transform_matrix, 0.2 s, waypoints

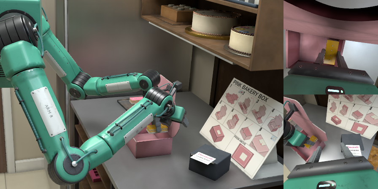R 628 -144 201, 53 56 -64, 74 -67 2, 66. L 597 12 110, 21 2 -98, 11 -99 0, 39. Base. Camera 175 -1440 794, 22 91 -34, 97 -22 5
right matrix: 0.420 0.740 0.525 0.628 0.479 -0.672 0.564 -0.144 0.771 0.015 -0.637 0.201; gripper: 0.066
left matrix: 0.970 0.114 0.212 0.597 0.112 -0.993 0.022 0.012 0.213 0.002 -0.977 0.110; gripper: 0.039
base: 0.000 0.000 0.000

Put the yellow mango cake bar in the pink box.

right matrix: 0.421 0.739 0.526 0.629 0.480 -0.674 0.561 -0.143 0.769 0.016 -0.639 0.201
left matrix: 0.971 0.114 0.211 0.597 0.112 -0.993 0.023 0.012 0.212 0.002 -0.977 0.070; gripper: 0.038
